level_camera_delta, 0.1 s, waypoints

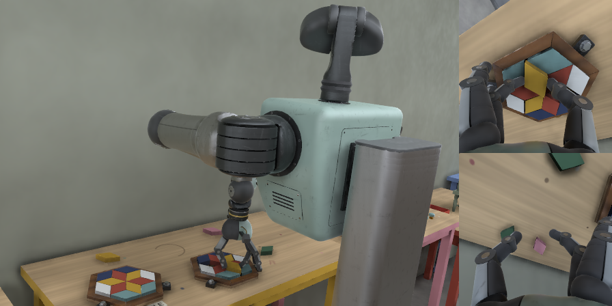R 103 537 1560, 0 100 0, -31 0 -95, 46, tips 0 -33 145, 23 100 131, 0 31 147, -23 101 131. L 69 604 1263, 0 100 -1, -98 0 -21, 35, tips 0 28 145, 23 -78 145, 0 -25 147, -23 -78 146. Base. Camera 646, 2 20 98, 100 -10 0

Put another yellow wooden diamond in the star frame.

R500500500501499501501i500503497m500499500r500502498 L500499500500500500501t500501500i500500500m500499500r500500500 B500501500
